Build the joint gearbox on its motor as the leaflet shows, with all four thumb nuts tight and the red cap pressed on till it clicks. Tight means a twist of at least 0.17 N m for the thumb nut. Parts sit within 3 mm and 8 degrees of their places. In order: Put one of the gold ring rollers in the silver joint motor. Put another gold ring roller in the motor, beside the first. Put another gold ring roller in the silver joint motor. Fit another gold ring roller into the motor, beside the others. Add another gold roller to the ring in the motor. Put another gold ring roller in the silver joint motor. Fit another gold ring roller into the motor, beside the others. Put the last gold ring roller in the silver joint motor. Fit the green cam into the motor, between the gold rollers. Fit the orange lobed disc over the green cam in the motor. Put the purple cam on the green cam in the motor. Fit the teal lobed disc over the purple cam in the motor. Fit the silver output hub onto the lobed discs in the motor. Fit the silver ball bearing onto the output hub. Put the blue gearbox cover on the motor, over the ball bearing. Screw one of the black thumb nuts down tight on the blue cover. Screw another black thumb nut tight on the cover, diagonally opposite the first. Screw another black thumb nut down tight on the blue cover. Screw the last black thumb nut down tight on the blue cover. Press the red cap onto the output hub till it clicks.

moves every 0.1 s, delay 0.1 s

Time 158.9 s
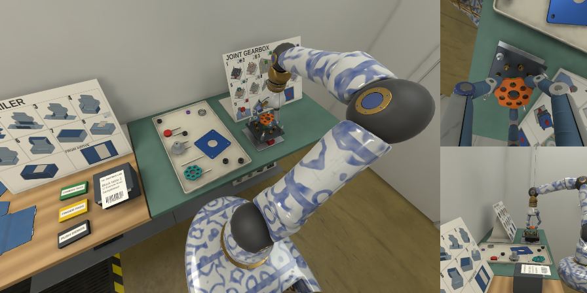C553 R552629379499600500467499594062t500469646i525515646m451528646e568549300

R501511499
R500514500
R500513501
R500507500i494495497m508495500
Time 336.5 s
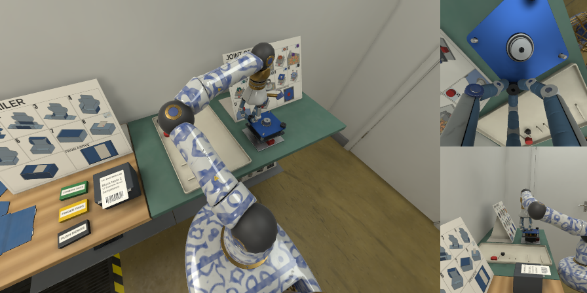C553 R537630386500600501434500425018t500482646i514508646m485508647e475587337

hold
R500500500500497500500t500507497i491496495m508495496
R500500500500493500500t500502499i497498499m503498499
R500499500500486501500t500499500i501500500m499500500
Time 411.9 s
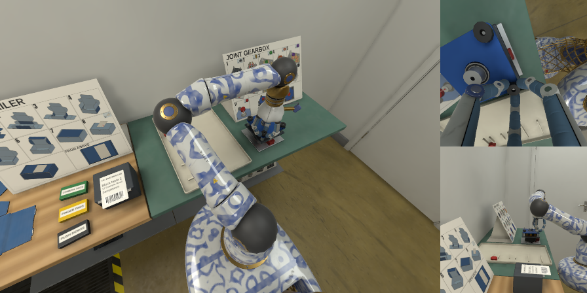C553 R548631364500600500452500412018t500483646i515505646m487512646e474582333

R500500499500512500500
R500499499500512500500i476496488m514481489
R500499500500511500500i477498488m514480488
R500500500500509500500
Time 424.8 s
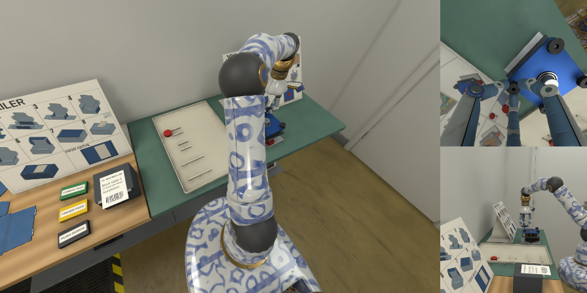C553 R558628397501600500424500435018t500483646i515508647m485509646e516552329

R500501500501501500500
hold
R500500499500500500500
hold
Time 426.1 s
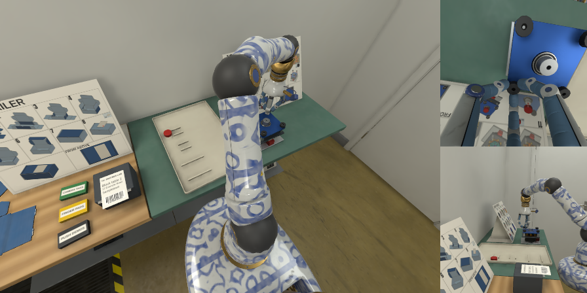C553 R558629397501600501400501499018t500483646i515508647m485509646e512554331

R500500500500555501500
R500500500500555501500e488511508
R500500500500555500500
R500500500500556500500
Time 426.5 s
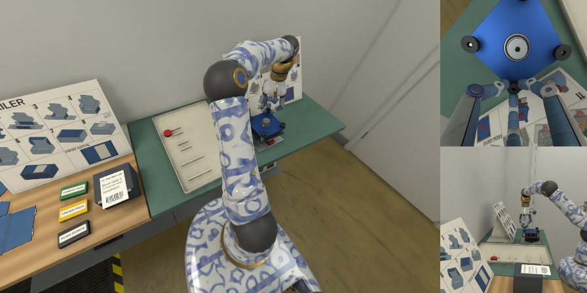C553 R558629397500600501441499581018t500483646i515508647m485509647e506560335

R500500500500556500500e489514508
R500500500499556500500
R500500500500555500500e491515509
R500500499500555500500
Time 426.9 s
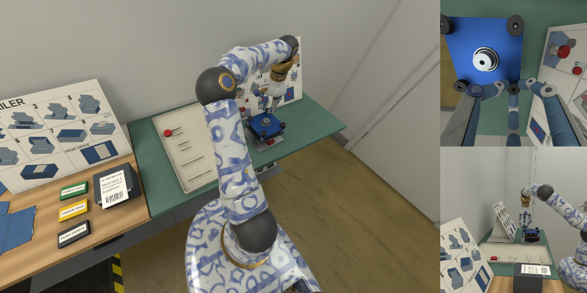C553 R558629397500600500511500599018t500483646i515508647m484509647e502564337

R500500499500556500500e492514508
R501500500500556500500
R500500500500556500500e494515508
R500500499500555500500
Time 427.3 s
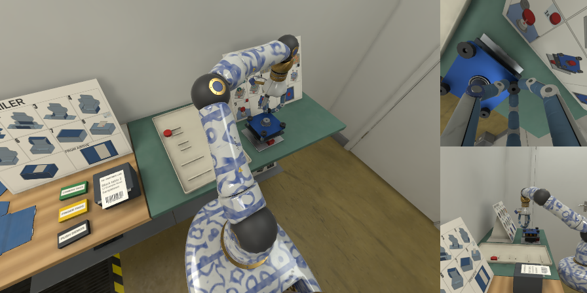C553 R558629397500600500588499548018t500483646i515508647m485509647e498572342

R500500499500555500500e495514507
R501500499500555500500
R500500500500555500500e496514507
R500500499500556500500t500508496i488494494m509493495
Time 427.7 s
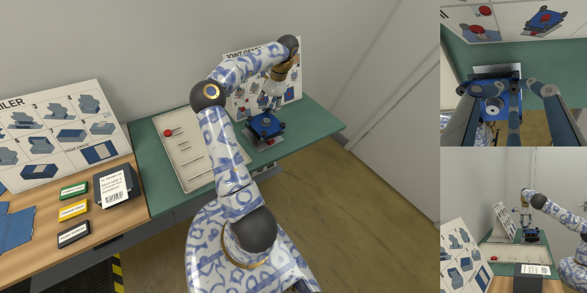C553 R558629397500600500595500467018t500483646i515508647m485509647e496578345

R500500499500555500500e498513506
R500500499500556500500
R500500500500557500500
R500500500500555500500e500502501
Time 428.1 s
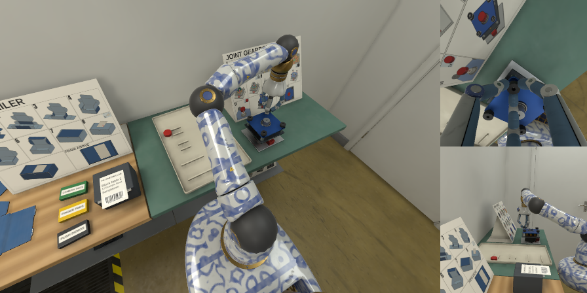C553 R558629397500600500539500408018t500483646i515508647m485508646e496583347

R500500499500555500500
R500500499500556500500
R500500500500553500500e499511505
R500500500500542500500
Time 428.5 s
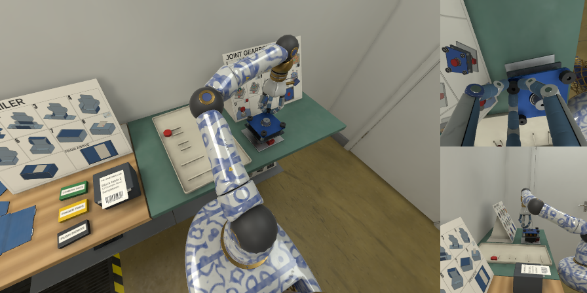C553 R558629397500600500457500410018t500482646i515508647m485508646e495585348

R500500500500528500500
R500500500500514500500
R500500500500505500500
hold
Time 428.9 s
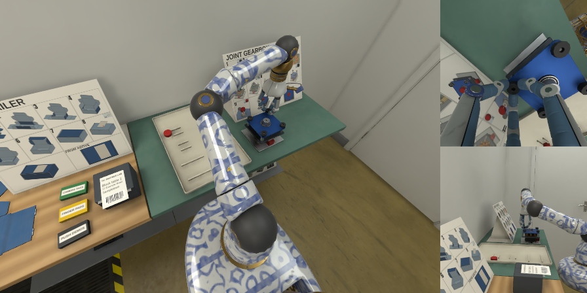C553 R558629397500600500428501431018t500482646i515508647m485508646e495587348

hold
R500500500500497500500t500507497i491496496m507496496
R500501500500493500500t500502499i497499499m503498499
R500501500500486500500t500499500i501500500m499500500e500501500
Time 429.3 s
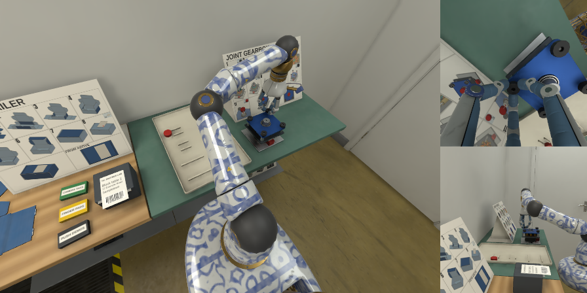C553 R558629397500600500429501430019t500483646i515508647m484508646e495586348

R500501500500478500500t500498500i502500500m499501500
R500502500500463500500t500498500i502500500m499502500
R500501500500450500500t500498500i502501500m499502500e500491496
R500499500500445500500t500497500i503501500m498502500
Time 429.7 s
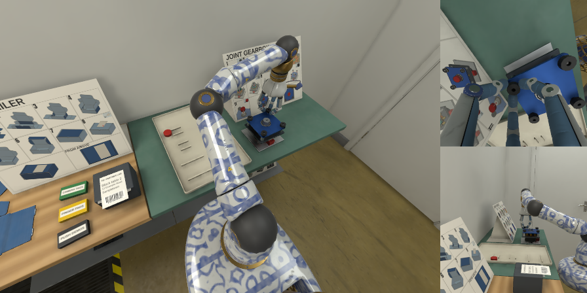C553 R558629397500600500467500406023t500480646i517509647m482509647e495584347

R500499500500445500500t500498500i503502500e501489495
R500499499500444500500t500499500
R500500499500444500500e502488495
R500500500500444500500
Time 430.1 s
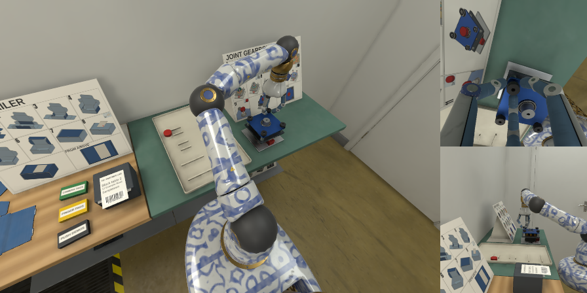C553 R558629397500600500548500412029t500478646i519511647m481511647e496578345

R500500500500444500500m500501500e503487494
R500499500500444500500
R500499500500445500500e504487493
R500499500500445500500
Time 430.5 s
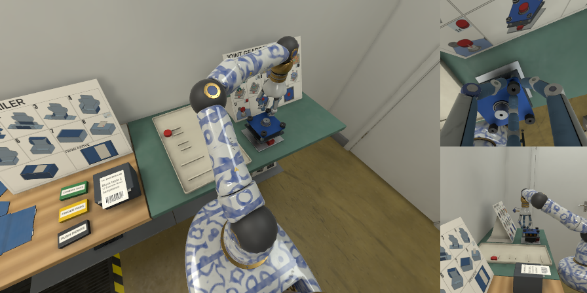C553 R558630397500600500598500479029t500478646i520511647m481511647e498573342

R500500500500445500500e506486493
R500500500500445500500
R500500500500444500500e507487493
R500499500500444501500
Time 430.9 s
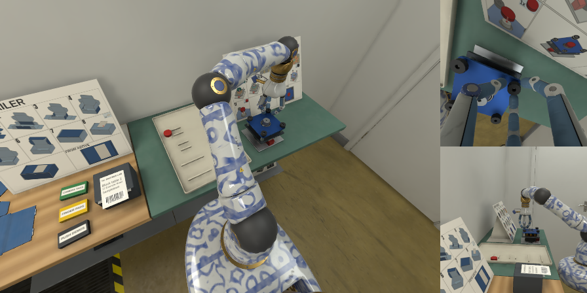C553 R558630397500600500581500558029t500478646i520511647m481511647e501567339

R500499500500444500500
R500499500500443500500e509488492
R499500500500445500500
R500500500500444500500
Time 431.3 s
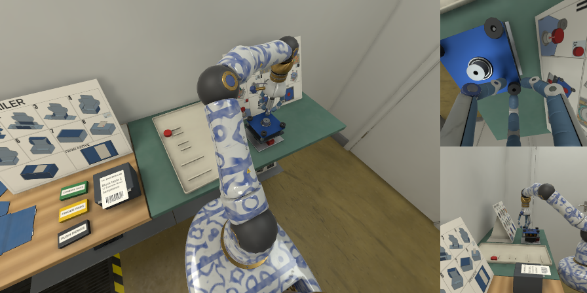C553 R558630397500600500520500598029t500478646i520511647m481511647e504562336

R500499500500444500500e511489493
R500499500500445500500
R500500500500445500500
R500500499500444500500e511491493
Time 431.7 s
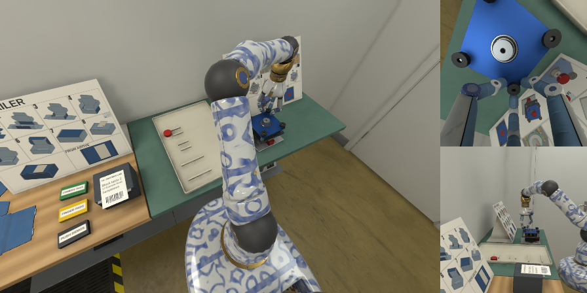C553 R558630397500600500432500573029t500478646i520511647m481511647e511556331

R500500500500444500500
R499500500500444500500
R501499500500445500500e511493494
R500499500500444500500
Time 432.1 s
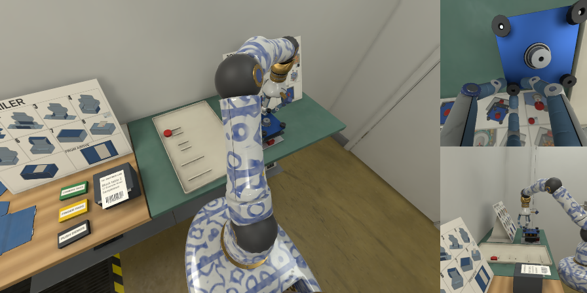C553 R558630397500600500400500497029t500478646i520511647m481511647e516552329

R500500500500447500500
R500500499500459500500
R500499500501472500500e503498497
R500499500501486500500
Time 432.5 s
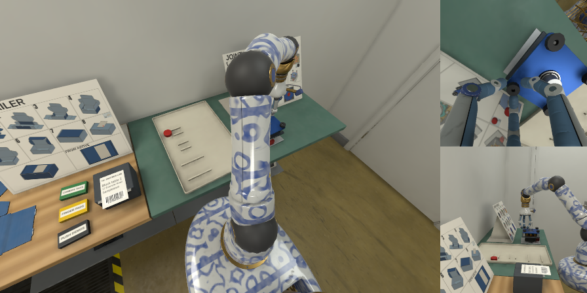C553 R558630397500600500426501433029t500478646i520511647m481511647e520550327

R500500500500496500500
hold
hold
hold
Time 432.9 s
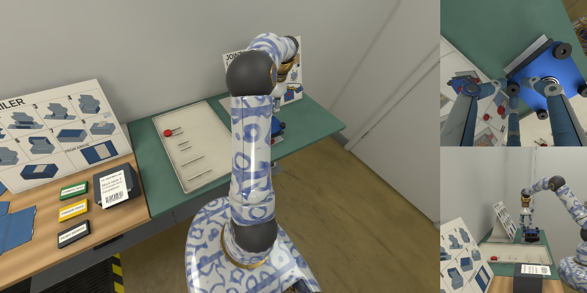C553 R558629397500600501431501428029t500478646i520511647m481511647e520550327

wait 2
R500500500500503500500t500505500i495497500m505497500
R500500500500507500500
R500500499500514500500t500505500i495497500m505497500
R500500499500522500500t500499500i494497500
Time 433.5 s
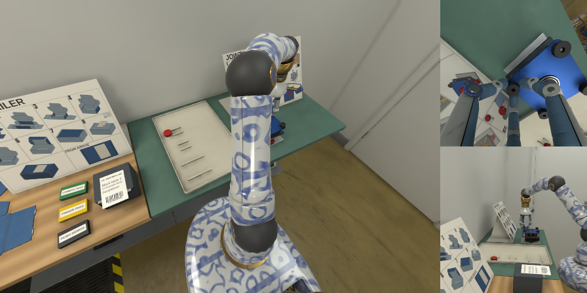C553 R558629397500600501425501433022t500481647i516509647m484510647e519551327

R499500500500536500500t500503499i496498498m504497498
R499500500500549500500t500507497i493497496m508495496e488506506
R500500500500555500500t500510496i489495494m511492494
R500500500500556500500t500510495i489495494m512492493
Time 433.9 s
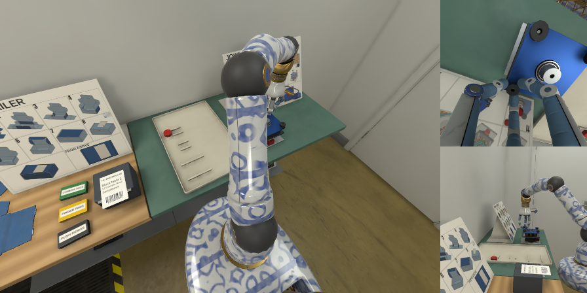C553 R558630397500600501401501488020t500481647i515507647m485510647e515553329

R500499500500555500500t500509496m511491494e488508508
R500499500499555500500
R500499500500556500500i489496495
R501499500500555500500m510490494e488511508
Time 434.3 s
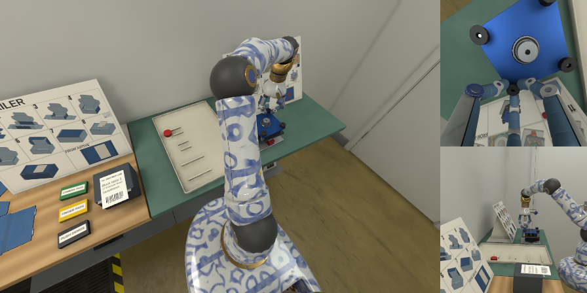C553 R558630397500600500418500558019t500482646i514507646m485510647e511555331

R501499499500555500500
R501499499500555500500
R501499499500556500500e489513509
R501500499500556500500
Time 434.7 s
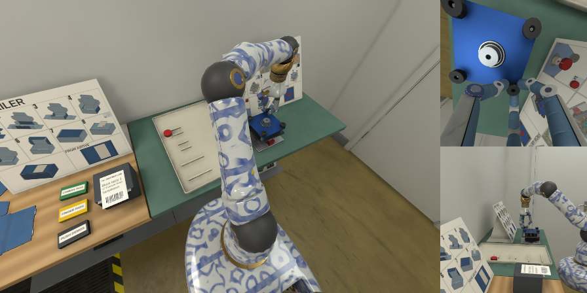C553 R558630397500600501488499599019t500483646i514508647m485510647e506559334

R500500499500555500500e490514509
R501499499500555500500
R501499499500556500500i488495494m510489493e491514509
R501499498500556500500
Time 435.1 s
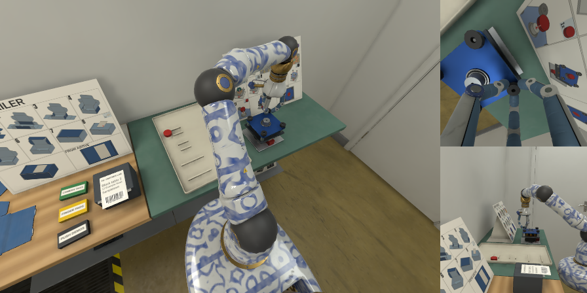C553 R558630397501600501574499567019t500483646i515508647m485510647e500567339

R500500498500556500500e493515508
R500499498500556501500
R500499498500556501500e495515508
R500500498500556500500
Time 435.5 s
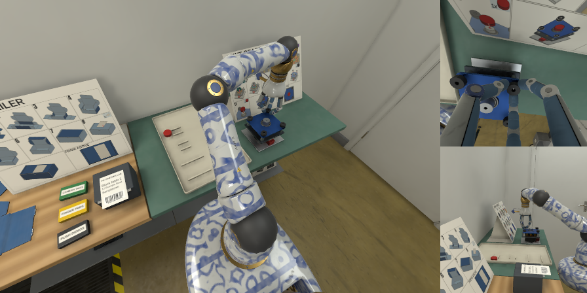C553 R558629397500600501599500489019t500482646i514509647m485509647e497573342

R500499499499556500500
R500499499499556500500e497514507
R499500499500555500500
R499499499500556500500e497514506
